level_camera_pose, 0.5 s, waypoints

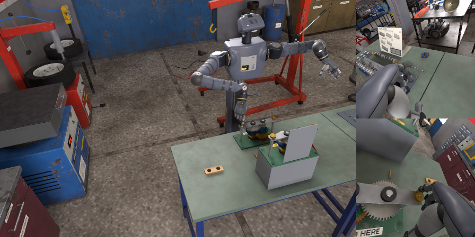R 340 1068 1347, 0 100 0, -28 0 -96, 76, tips 15 -12 123, 19 114 121, 7 44 74, -10 40 66, -22 38 59. L 923 874 1484, -15 94 -30, -90 -1 44, 30, tips 16 -16 107, 16 -78 108, 6 -43 74, -10 -40 66, -22 -39 59. Base. Camera 1230, -5 60 80, 100 9 0
R585767587500600500472500404076t500500500i500500500m500500500r500500500l500500500 L731719621485594470410499544030t500500500i500500500m500500500r500500500l500500500 B500500500

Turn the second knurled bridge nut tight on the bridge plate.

R584766593500600500471500404072i495492503 L731718621485594470410499544030i500499500 B500500499
